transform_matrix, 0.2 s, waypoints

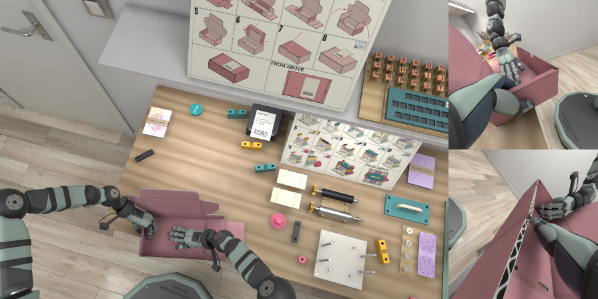R 412 -37 762, -1 11 -99, -14 98 11, 24, tips 47 87 63, 23 119 82, 5 129 86, -15 121 82. L 372 121 805, -51 -20 -84, -29 95 -6, 4, tips 14 -30 105, 18 -46 105, 4 -47 104, -10 -47 102. Base. Camera 363 -196 1980, 33 14 -94, 35 -94 -1
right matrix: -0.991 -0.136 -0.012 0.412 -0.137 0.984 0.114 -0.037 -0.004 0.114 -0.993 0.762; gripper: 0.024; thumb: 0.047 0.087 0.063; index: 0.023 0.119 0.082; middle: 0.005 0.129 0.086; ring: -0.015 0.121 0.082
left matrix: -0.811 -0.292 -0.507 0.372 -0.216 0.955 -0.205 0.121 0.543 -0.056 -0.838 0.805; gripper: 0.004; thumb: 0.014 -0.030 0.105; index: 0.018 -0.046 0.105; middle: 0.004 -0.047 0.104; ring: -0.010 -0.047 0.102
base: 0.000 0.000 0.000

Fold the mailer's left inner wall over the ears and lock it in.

right matrix: -0.999 -0.037 -0.011 0.398 -0.037 0.998 0.054 -0.042 0.009 0.055 -0.998 0.751; gripper: 0.009; thumb: 0.046 0.087 0.063; index: 0.022 0.119 0.083; middle: 0.008 0.100 0.106
left matrix: -0.811 -0.200 -0.550 0.381 -0.132 0.978 -0.161 0.128 0.570 -0.058 -0.819 0.804; gripper: 0.000; thumb: 0.016 -0.058 0.092; index: 0.016 -0.032 0.098; middle: 0.004 -0.041 0.101; ring: -0.010 -0.045 0.101
